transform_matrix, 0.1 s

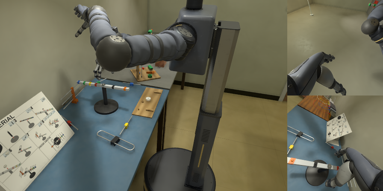R 506 49 237, 0 0 -100, 44 90 -1, 88, tips 15 -3 124, 24 99 125, 7 100 125, -10 40 66, -21 39 59. L 548 166 545, 79 -11 -61, -26 84 -48, 96, tips 15 12 123, 21 -106 124, 4 -106 125, -13 -107 122, -28 -104 102. Camera -51 993 792, 27 -79 -55, -95 -32 0
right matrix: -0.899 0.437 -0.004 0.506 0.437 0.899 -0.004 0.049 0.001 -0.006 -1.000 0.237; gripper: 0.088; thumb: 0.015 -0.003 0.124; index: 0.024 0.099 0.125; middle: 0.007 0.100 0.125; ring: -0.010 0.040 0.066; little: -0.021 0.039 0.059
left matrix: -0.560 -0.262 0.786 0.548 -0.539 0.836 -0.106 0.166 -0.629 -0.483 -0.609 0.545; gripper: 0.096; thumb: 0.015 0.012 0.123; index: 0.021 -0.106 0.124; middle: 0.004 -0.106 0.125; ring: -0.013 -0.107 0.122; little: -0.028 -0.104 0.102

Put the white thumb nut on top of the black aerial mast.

right matrix: -0.954 0.300 -0.003 0.468 0.300 0.954 -0.005 0.022 0.002 -0.006 -1.000 0.230; gripper: 0.066; thumb: 0.015 0.011 0.124; index: 0.024 0.087 0.125; middle: 0.007 0.088 0.125; ring: -0.010 0.040 0.065
left matrix: -0.560 -0.262 0.786 0.548 -0.538 0.836 -0.105 0.165 -0.630 -0.482 -0.609 0.545
